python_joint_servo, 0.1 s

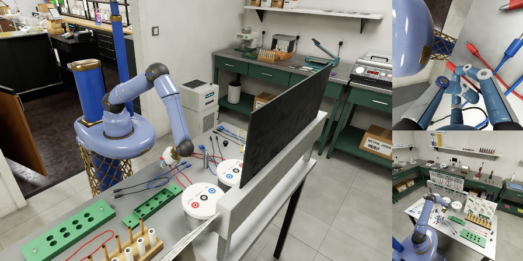R joints -16 50 -18 101 22 79 -6, 356 59 42, -70 15 -70, 70 -10 -71, 13, tips 0 28 100, 7 -1 142, -8 0 142. Torso joints 580. Base. Camera 1102 -564 794, -57 64 -51, 75 67 2
arm.servo_j([-0.287, 0.868, -0.320, 1.767, 0.382, 1.370, -0.102])
arm.gripper.move(0.013)
arm.move_thumb(0.000, 0.028, 0.100)
arm.move_index(0.007, -0.001, 0.142)
arm.move_middle(-0.008, 0.000, 0.142)
torso.move(0.580)
base.move(0.000, 0.000, 0.000)

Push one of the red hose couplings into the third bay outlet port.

arm.servo_j([-0.290, 0.725, -0.286, 1.819, 0.303, 1.323, -0.277])
arm.gripper.move(0.014)
arm.move_thumb(0.000, 0.027, 0.100)
arm.move_index(-0.009, -0.001, 0.132)
arm.move_middle(0.008, -0.002, 0.133)
